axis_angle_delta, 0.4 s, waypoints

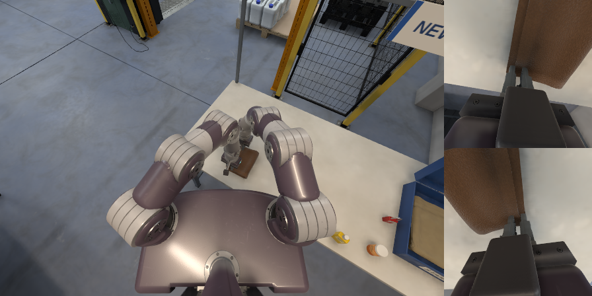R 501 -117 829, -1 0 -100, 49 87 -1, 14. L 376 -49 828, 0 0 -100, -49 -87 0, 14. Base. Head 0 62. Camera 7 -1 1750, 47 0 -88, 0 -100 0

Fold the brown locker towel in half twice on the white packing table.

right position: 0.0 0.0 0.9; gripper: 1.4
left position: 0.0 0.0 1.0; gripper: 1.4
base: 0.0 0.0 0.0
